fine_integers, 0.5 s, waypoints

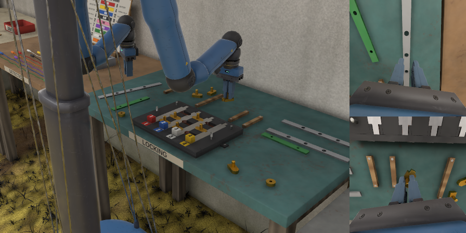R 519 -153 89, 1 0 -100, -21 98 0, 11. L 379 319 90, 0 0 -100, 37 93 0, 21. Base. Camera -714 -1145 769, 61 65 -44, 73 -69 0
51887,-15333,8869,-3277,31124,30,1107,37860,31940,9039,-5878,-30859,40,2119,0,0,0

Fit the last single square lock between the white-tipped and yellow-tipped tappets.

39763,-18849,8645,10066,29723,27,9,37830,31941,9074,-5880,-30865,35,2119,-50,58,1
